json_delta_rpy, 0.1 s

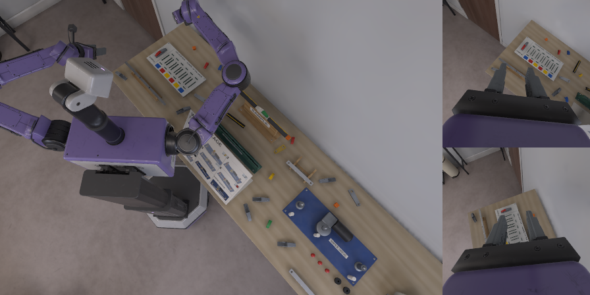R 691 -144 1189, 59 40 -71, 56 -83 0, 42. L 512 216 1163, 67 -21 -71, -29 -96 0, 42. Base. Camera -235 -390 2102, 31 3 -95, 5 -100 -1

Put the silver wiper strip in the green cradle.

{"right": {"position": {"x": -1.7, "y": 3.4, "z": -4.0}}}
